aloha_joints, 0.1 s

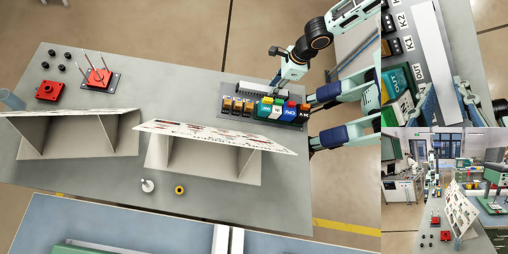R joints -14 35 -4 118 6 24 5, 460 76 56, 5 0 -100, 0 -100 0, 31. Torso joints 384. Base. Camera 749 607 778, 1 -39 -92, -99 -16 5
[-0.244, 0.616, -0.077, 2.064, 0.099, 0.413, 0.090, 0.22, 0.384, 0.000, 0.000, 0.000]

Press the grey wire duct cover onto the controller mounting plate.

[-0.251, 0.617, -0.079, 2.085, 0.099, 0.372, 0.095, 0.00, 0.384, 0.000, 0.000, 0.000]
